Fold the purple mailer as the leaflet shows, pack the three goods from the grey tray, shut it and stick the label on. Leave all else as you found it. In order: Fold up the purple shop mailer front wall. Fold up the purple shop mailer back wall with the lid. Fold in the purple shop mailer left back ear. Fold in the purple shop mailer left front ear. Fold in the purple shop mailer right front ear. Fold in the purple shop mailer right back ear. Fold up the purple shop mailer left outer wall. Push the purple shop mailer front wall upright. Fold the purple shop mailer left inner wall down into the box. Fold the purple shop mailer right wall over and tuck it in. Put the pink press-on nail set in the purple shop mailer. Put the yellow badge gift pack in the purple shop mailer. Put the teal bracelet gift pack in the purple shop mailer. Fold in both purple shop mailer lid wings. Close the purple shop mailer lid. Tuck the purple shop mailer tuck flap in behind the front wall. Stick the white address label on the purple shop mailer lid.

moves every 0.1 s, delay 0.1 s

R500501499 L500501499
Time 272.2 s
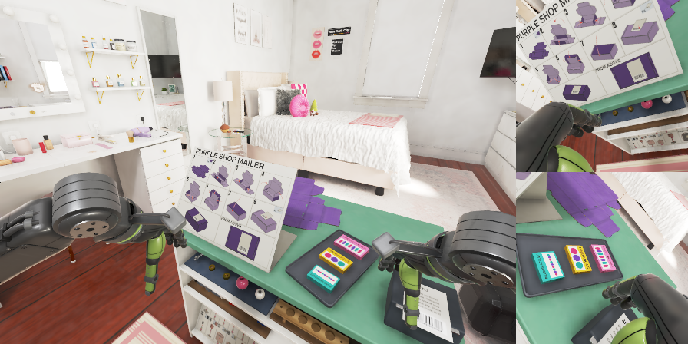C523 R568590326499600500515500599096t515488623i521606624m504606625r487607622l472604602e626571264 L457583336500600500486500401096t515512623i521394624m504394625r488393622l472396602e388568289 E508523

E491503
E469509
E437519
E404529
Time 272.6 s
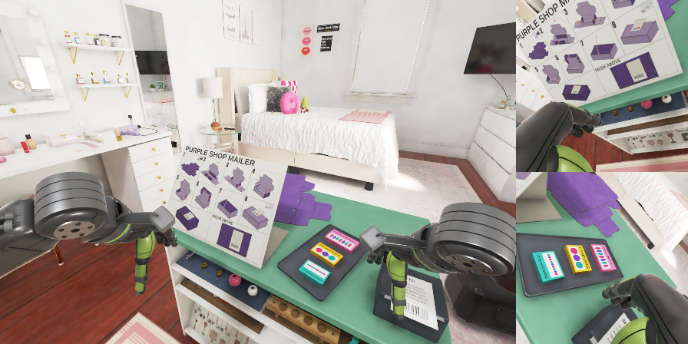C524 R561589331499600500508500600096t515488623i521606624m504606625r487607622l472604602e623570273 L450582332500600500493500400096t515512623i521394624m504394625r488393622l472396602e384567281 E504524

E378537
E362542
E357543
E366541
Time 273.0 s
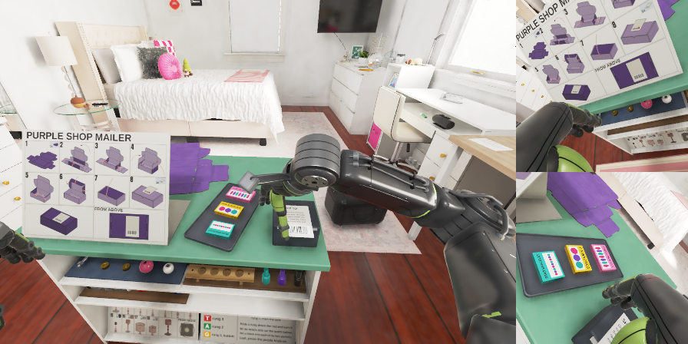C533 R502586347499600500457500590096t515488623i521606624m504606625r487607622l472604602e585567328 L405579293500600500543500410096t515512623i521394624m504394625r488393622l472396602e373564215 E475533

E387534
E418525
hold
hold
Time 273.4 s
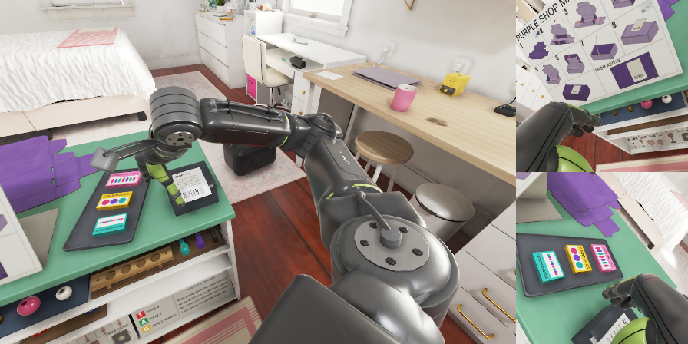C541 R448583335500600499421500561096t515488623i521606624m504606625r487607622l472604602e531564355 L386576242500600500580500440096t515512623i521394624m504394625r488393622l472396602e393561159 E448541

hold
hold
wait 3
E502500
E516500
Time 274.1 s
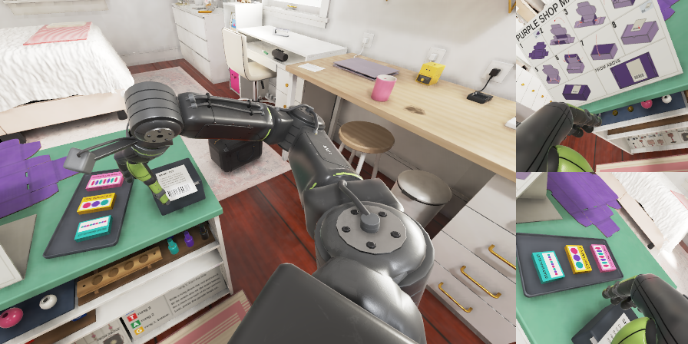C542 R444582333500600499418500557096t515488623i521606624m504606625r487607622l472604602e525563357 L386575237500600500582500443096t515512623i521394624m504394625r488393622l472396602e396560155 E445542

E540500
E570500
E599500
E625500
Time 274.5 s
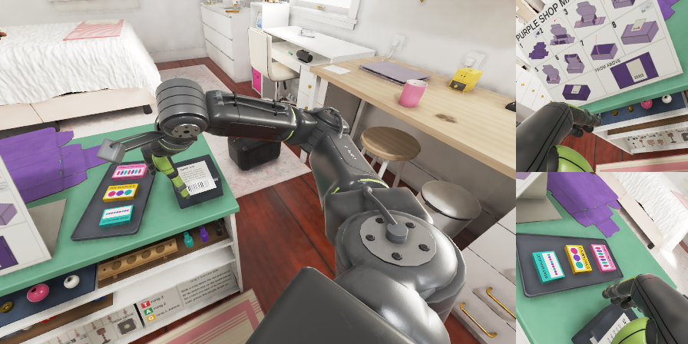C542 R464582342500600499431500572096t515488623i521606624m504606625r487607622l472604602e549563350 L389575260500600500570500428096t515512623i521394624m504394625r488393622l472396602e384560176 E456542

E646500
E659500
E665500
E664500
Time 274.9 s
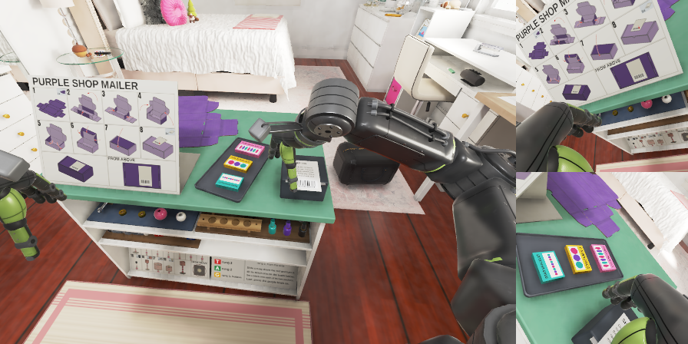C542 R527582346499600500477500597096t515488623i521606624m504606625r487607622l472604602e604563310 L420575314500600500523500403096t515512623i521394624m504394625r488393622l472396602e373560245 E487542

E655500
E639500
E617500
E589500
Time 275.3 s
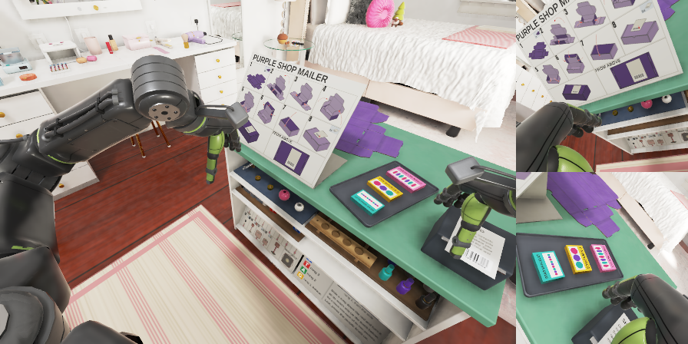C542 R595582305499600500544500590096t515488623i521606624m504606625r487607622l472604602e632564228 L492575348500600500456500410096t515512623i521394624m504394625r488393622l472396602e412560324 E526542

E557500
hold
hold
hold
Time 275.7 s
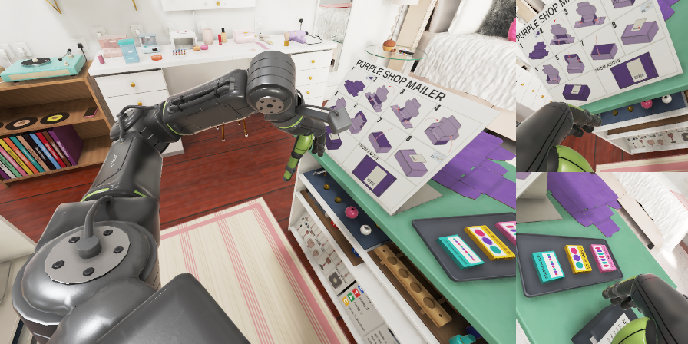C542 R614582273499600500570500572096t515488623i521606624m504606625r487607622l472604602e625563188 L529575345500600500431500428096t515512623i521394624m504394625r488393622l472396602e446560348 E544542

hold
hold
hold
R500497499 L500498499
R501482496502500498500 L503485499502500498500
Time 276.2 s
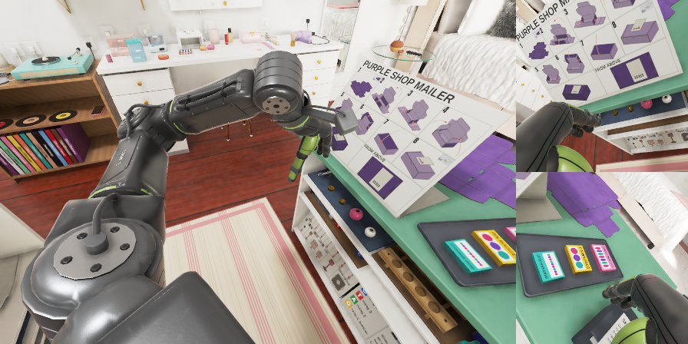C542 R614582271499600500571500571096t515488623i521606624m504606625r487607622l472604602e624563187 L531575345500600500430500429096t515512623i521394624m504394625r488393622l472396602e447560349 E545542

R502466493504500496500 L505472498504500496500
R502458491505500495500 L506466497505500495500
R501457491505500495500 L507465497505500495500
R502457491505500494500 L507465498505500495500
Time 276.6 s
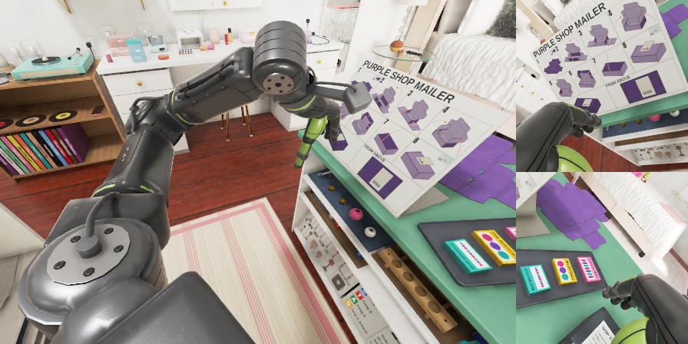C542 R615567269505600506570492571096t515488623i521606624m504606625r487607622l472604602e624559186 L533563345506600506430509429096t515512623i521394624m504394625r488393622l472396602e451557350 E545542

R503457491504500494500 L506465498505500495500
R502458492504500495500e498471494 L506465498505500495500e508474501
R501461492504500496500e497469491 L506468498505500496500e504471499
R501475494503500497500e498481494 L503481498e502482499
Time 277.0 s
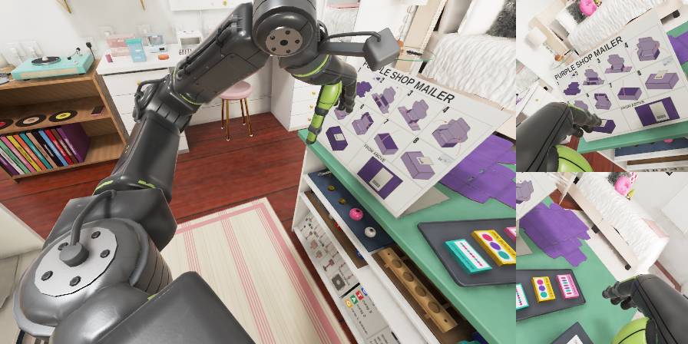C542 R617548265513598513569481570096t515488623i521606624m504606625r487607622l472604602e624549185 L536548344513598513431519430096t515512623i521394624m504394625r488393622l472396602e457550351 E545542

L501494499501501499500
R500501500
hold
hold
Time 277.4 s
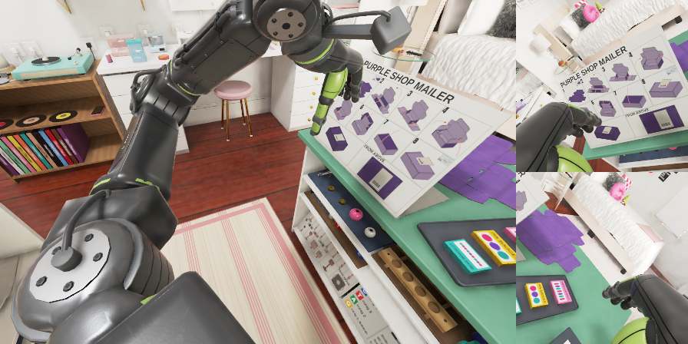C542 R617544265515598515569479570096t515488623i521606624m504606625r487607622l472604602e624545184 L537544344514598515431521431096t515512623i521394624m504394625r488393622l472396602e457545350 E545542

hold
L499501499
R499501499 L499502499
hold
L499501499
hold
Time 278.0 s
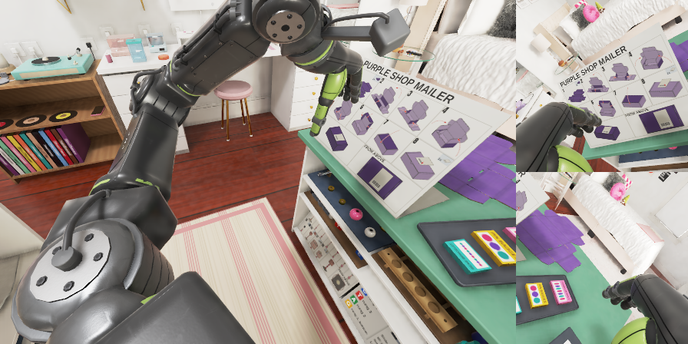C542 R617545264515598515569479570096t515488623i521606624m504606625r487607622l472604602e624545184 L537545344515598515431521431096t515512623i521394624m504394625r488393622l472396602e457546351 E545542

hold
B500502499
B502506498
B504513495
B506520492
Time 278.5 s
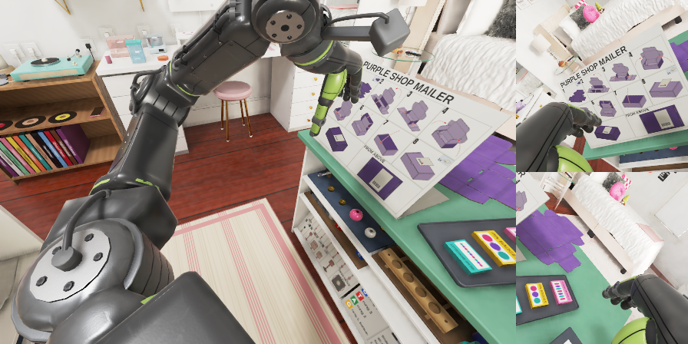C542 R617545265515598515569479569096t515488623i521606624m504606625r487607622l472604602e624545184 L537544344514598515431521431096t515512623i521394624m504394625r488393622l472396602e457546351 E545542

B508526489
B511533487
B512539484
B514544482
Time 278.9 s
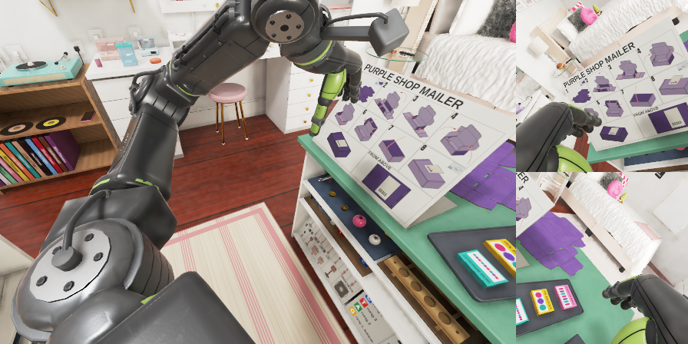C542 R617545265515598515569479569096t515488623i521606624m504606625r487607622l472604602e625545183 L537544344515598515431521431096t515512623i521394624m504394625r488393622l472396602e457546349 E545542

B516549480
B517553479
B518558477
R499501501 B520561475
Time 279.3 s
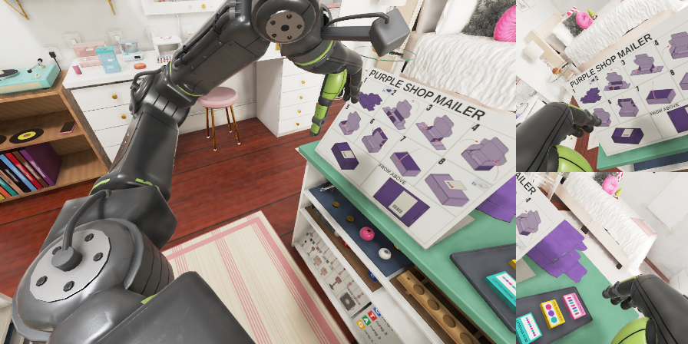C542 R617545265515598515569479570096t515488623i521606624m504606625r487607622l472604602e625545182 L537545344514598515431521431096t515512623i521394624m504394625r488393622l472396602e458546348 E545542

B521564474
B521566473
B522568473
B523568472
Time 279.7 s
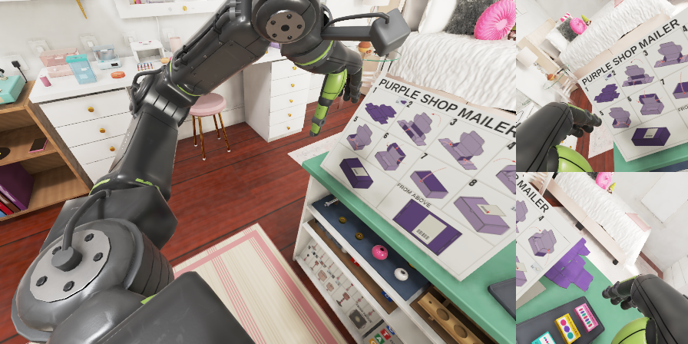C542 R617545265515598515569479570096t515488623i521606624m504606625r487607622l472604602e624545184 L537545344515598515431521431096t515512623i521394624m504394625r488393622l472396602e457545351 E545542

B522568472
B522568472
B522567473
B521565474
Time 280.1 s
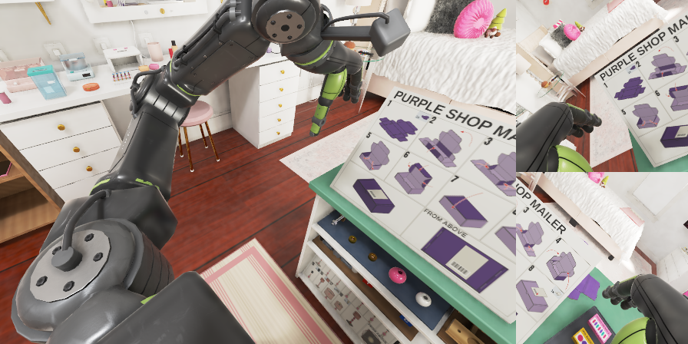C542 R617545265515598515569479570096t515488623i521606624m504606625r487607622l472604602e626545181 L537545344515598515431521431096t515512623i521394624m504394625r488393622l472396602e458546347 E545542

B520562475
B519558476
B518555478
B516550480
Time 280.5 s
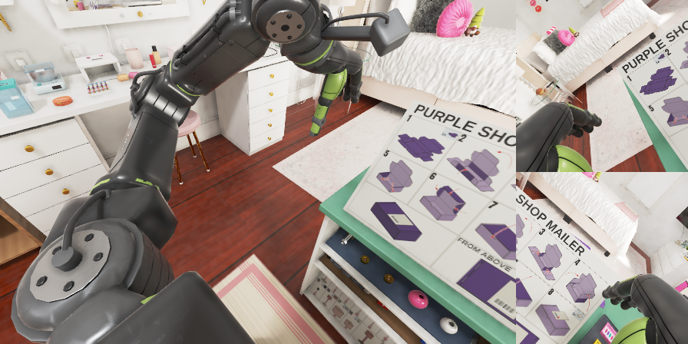C542 R617544264515598515569479570096t515488623i521606624m504606625r487607622l472604602e626545182 L537545344515598515431521431096t515512623i521394624m504394625r488393622l472396602e458545347 E545542

B515546481
B513541483
B511535486
B509529489
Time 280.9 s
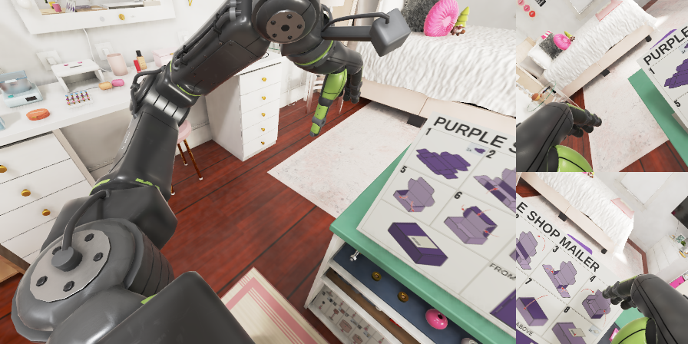C542 R617544264515598514569479570096t515488623i521606624m504606625r487607622l472604602e624545183 L537545344515598515431521431096t515512623i521394624m504394625r488393622l472396602e458545350 E545542

B507522491
B504516493
B502509496
B501504498
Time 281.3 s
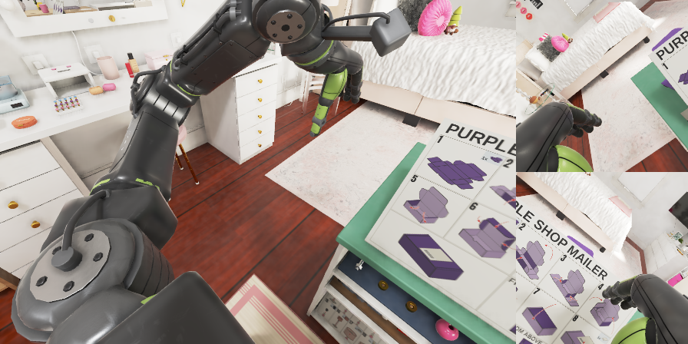C542 R617544264515598515569479570096t515488623i521606624m504606625r487607622l472604602e624545183 L537545344515598515431521431096t515512623i521394624m504394625r488393622l472396602e458545350 E545542

B499504496
B498508490
B497514482
B495520475
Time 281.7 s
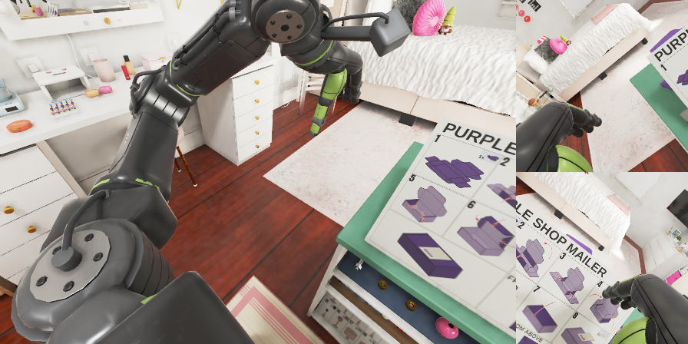C542 R617545265515598515569479569096t515488623i521606624m504606625r487607622l472604602e624545185 L537544344514598515431521431096t515512623i521394624m504394625r488393622l472396602e456546350 E545542

B494525469
B493530463
B492535458
B492539452
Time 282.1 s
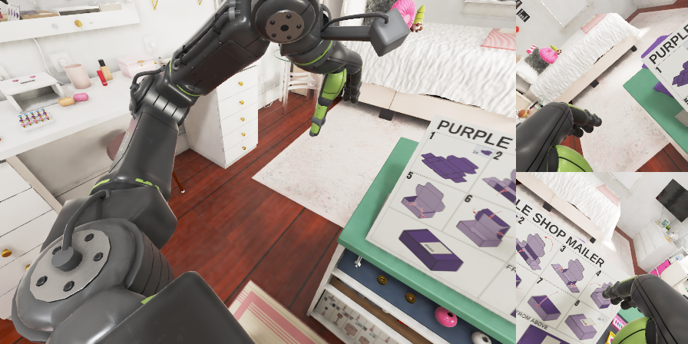C542 R617545265515598515569479570096t515488623i521606624m504606625r487607622l472604602e626545185 L537545344514598515431521431096t515512623i521394624m504394625r488393622l472396602e456546349 E545542

B491543446
B490548441
B490552437
B490555433
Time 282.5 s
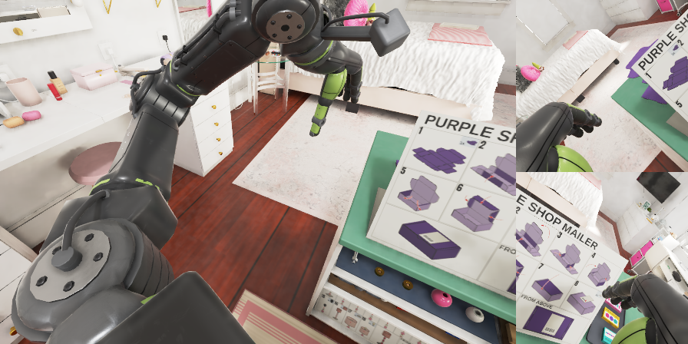C542 R617545265515598515569479570096t515488623i521606624m504606625r487607622l472604602e627545185 L537545344514598515431521431096t515512623i521394624m504394625r488393622l472396602e456546349 E545542

B489558428
B489561425
B488563422
B488565420
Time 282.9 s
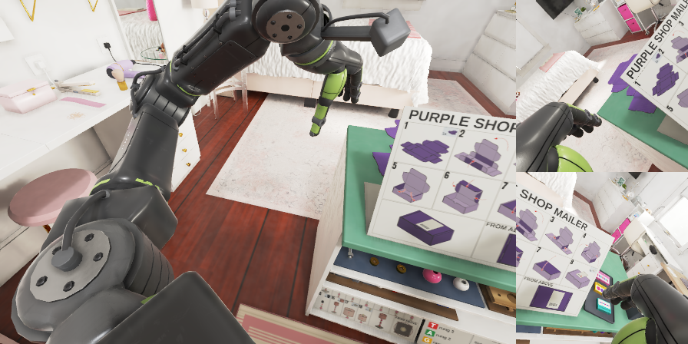C542 R617545265515598515569479569096t515488623i521606624m504606625r487607622l472604602e628545186 L537544344514598515431521431096t515512623i521394624m504394625r488393622l472396602e457546348 E545542

B488567418
B488568417
B488568416
B488569415
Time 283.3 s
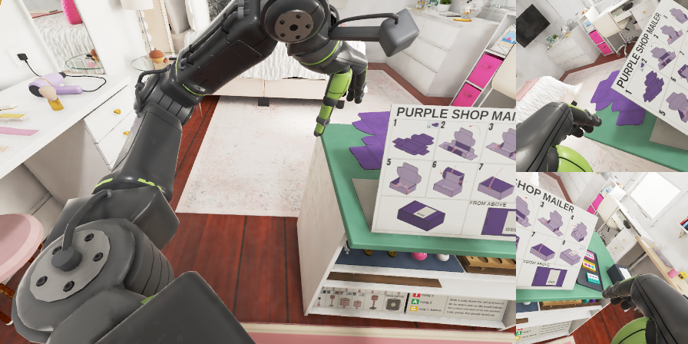C542 R620544265515598515569479570096t515488623i521606624m504606625r487607622l472604602e632545185 L540544344515598515431521431096t515512623i521394624m504394625r488393622l472396602e462545348 E545542

B488569415
B487568416
B487567419
B488565420
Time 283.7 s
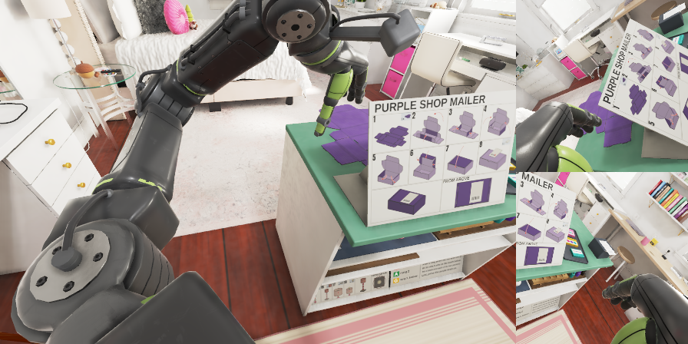C541 R620544266515598516569478569096t515488623i521606624m504606625r487607622l472604602e632546189 L540543345515598516431522431096t515512623i521394624m504394625r488393622l472396602e462545351 E545542

B489564421
B489562424
B489560427
B490556431
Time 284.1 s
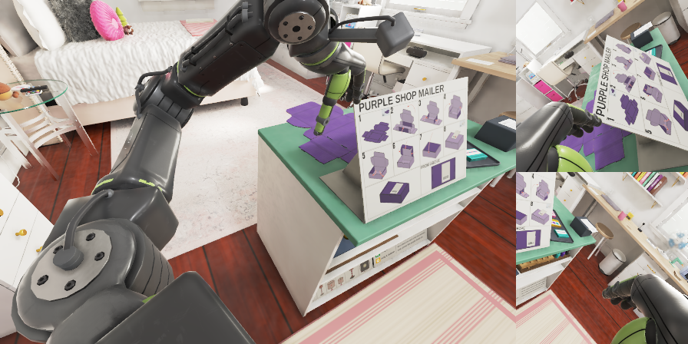C541 R620544268515598514569479570096t515488623i521606624m504606625r487607622l472604602e632545190 L540545347515598515431521431096t515512623i521394624m504394625r488393622l472396602e462546351 E545542

B490552435
B490549440
B491545444
B492541449
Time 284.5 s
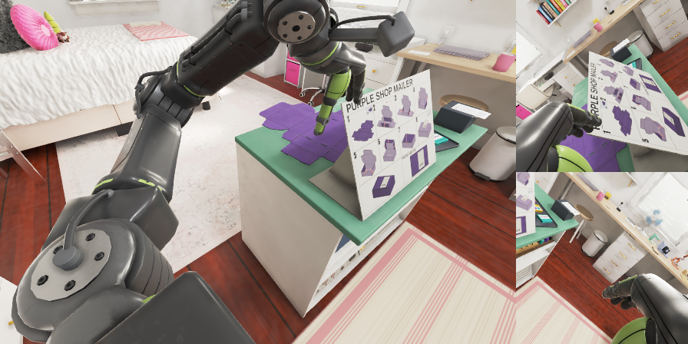C541 R620544267515598515569479569096t515488623i521606624m504606625r487607622l472604602e631545189 L540544347515598515431521431096t515512623i521394624m504394625r488393622l472396602e462546352 E545542

B493536455
B493532461
B494526467
B495521474
